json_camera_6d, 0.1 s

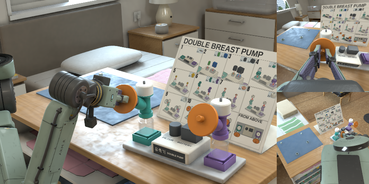R -51 17 1191, 42 9 90, 88 20 -43, 13. Base. Camera 634, -5 -93 -35
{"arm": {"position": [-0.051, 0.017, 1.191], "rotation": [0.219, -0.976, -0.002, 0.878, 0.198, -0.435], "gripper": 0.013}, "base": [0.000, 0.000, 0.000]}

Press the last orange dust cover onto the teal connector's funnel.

{"arm": {"position": [-0.054, 0.014, 1.196], "rotation": [0.234, -0.972, 0.015, 0.847, 0.196, -0.494], "gripper": 0.006}, "base": [0.000, 0.000, 0.000]}
